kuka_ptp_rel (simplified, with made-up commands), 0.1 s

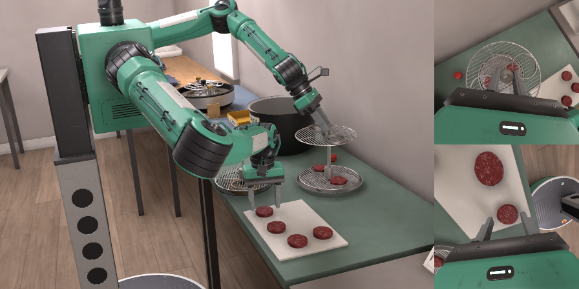R joints 34 73 -64 126 61 -77 -25, 384 -358 37, 0 -1 -100, -98 20 0, 62. L joints 103 -11 -119 75 80 -40 -122, 640 -246 199, 44 -36 -82, -64 -76 0, 27. Torso joints 689. Base. Camera -40 -1515 677, 23 91 -34, 96 -28 -8

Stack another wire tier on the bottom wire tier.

R: PTP_REL {A1 -0.07, A2 0.00, A3 -0.04, A4 -0.06, A5 -0.07, A6 0.11, A7 -0.02}
L: PTP_REL {A1 -0.32, A2 -0.06, A3 0.26, A4 -0.22, A5 -0.46, A6 -0.43, A7 0.20}
L: GRIP(17.4)
